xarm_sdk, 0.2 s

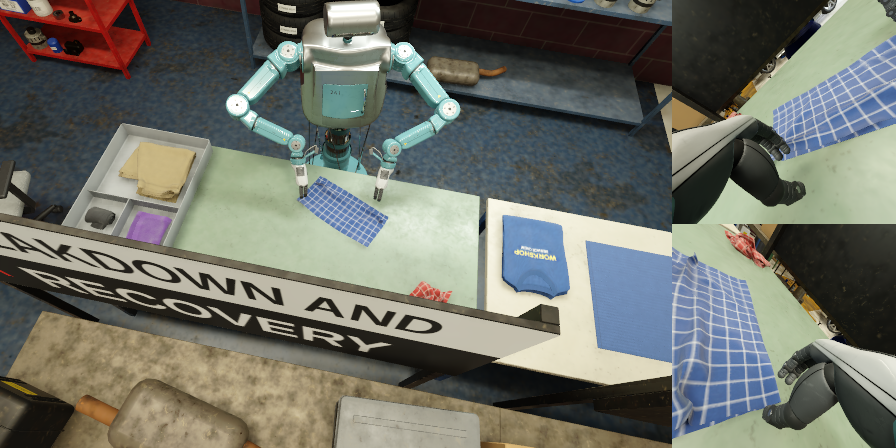R 474 -194 63, 2 0 -100, 100 5 2, 44, tips 15 18 124, 21 76 125, 4 76 125. L 497 145 64, 3 -1 -100, -97 25 -4, 44, tips 15 -17 124, 21 -76 125, 4 -77 125. Base. Camera 1445 -172 1585, -46 7 -89, 5 100 5
right.set_servo_cartesian([474.1, -194.0, 62.9, 178.6, -0.1, 92.8])
right.set_gripper_position(388)
right.move_thumb(14.9, 17.6, 124.4)
right.move_index(21.1, 76.4, 125.5)
right.move_middle(4.3, 76.5, 125.3)
left.set_servo_cartesian([497.3, 145.0, 63.6, -178.0, -0.2, -104.6])
left.set_gripper_position(390)
left.move_thumb(15.0, -17.3, 124.2)
left.move_index(21.4, -76.1, 125.2)
left.move_middle(4.2, -76.7, 125.0)
base.move(0.0, 0.0, 0.0)

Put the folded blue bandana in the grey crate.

right.set_servo_cartesian([474.4, -194.8, 62.6, 178.6, -0.2, 92.8])
right.set_gripper_position(391)
right.move_thumb(15.0, 17.4, 124.4)
right.move_index(21.0, 76.2, 125.4)
right.move_middle(4.4, 76.6, 125.3)
left.set_servo_cartesian([497.9, 143.9, 63.4, -178.1, -0.2, -104.7])
left.set_gripper_position(393)
left.move_thumb(15.1, -17.0, 124.2)
left.move_index(21.4, -76.2, 125.1)
left.move_middle(4.3, -76.8, 124.9)
base.move(1.0, -63.6, 6.3)
